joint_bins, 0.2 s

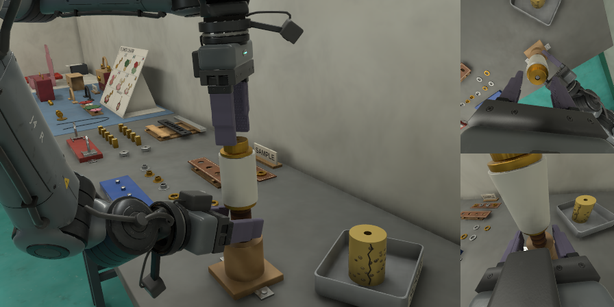R joints -8 12 -67 52 47 20 35, 296 -61 103, 87 35 -34, 37 -93 0, 60. L joints 1 -5 -38 90 -45 -95 -138, 301 -56 247, 0 0 -100, -66 -75 0, 56. Torso joints 756. Base. Camera 67 -605 417, 36 87 -33, 91 -41 -7

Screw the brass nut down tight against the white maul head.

114 143 124 153 136 126 123 164 110 131 141 152 128 116 132 153 128 128 128 128
